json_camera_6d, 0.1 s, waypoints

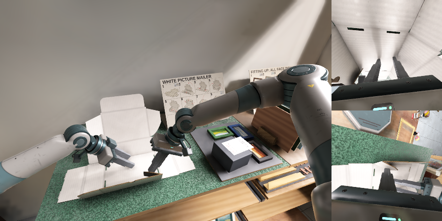R -57 240 610, -48 80 36, -84 -30 -46, 0. L -165 226 683, 51 53 68, -50 -46 73, 45. Base. Camera 574, 0 -85 -53
{"right": {"position": [-0.057, 0.240, 0.610], "rotation": [0.257, 0.520, -0.815, -0.838, -0.301, -0.456], "gripper": 0.000}, "left": {"position": [-0.165, 0.226, 0.683], "rotation": [-0.702, 0.711, -0.032, -0.501, -0.462, 0.731], "gripper": 0.045}, "base": [0.000, 0.000, 0.000]}

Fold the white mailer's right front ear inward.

{"right": {"position": [-0.065, 0.253, 0.603], "rotation": [0.261, 0.509, -0.820, -0.836, -0.306, -0.456], "gripper": 0.000}, "left": {"position": [-0.164, 0.241, 0.691], "rotation": [-0.710, 0.702, -0.052, -0.505, -0.456, 0.732], "gripper": 0.045}, "base": [0.000, 0.000, 0.000]}
